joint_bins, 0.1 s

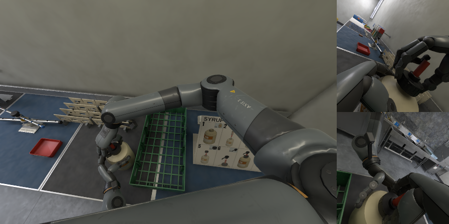R joints 75 16 -83 90 103 -53 -51, 377 195 1005, 1 1 -100, -63 78 0, 46, tips 16 16 124, 26 79 124, 6 77 124, -13 40 61. L joints -45 21 -22 106 -116 -34 -149, 370 204 952, 88 -38 -28, -41 -91 -3, 96, tips 18 20 118, 28 -99 125, 6 -104 125, -17 -101 122. Torso joints 816. Base. Head -10 53. Camera 123 -14 1563, 59 -10 -80, -17 -98 0

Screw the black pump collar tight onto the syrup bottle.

128 135 119 142 94 144 182 83 128 128 128 128 128 128 128 128 128 128 128 127 128 128 128 129 128 128 127 240 128 128 128 128 128 128 128 128 128 128 128 128 127 128 128 128 128 128
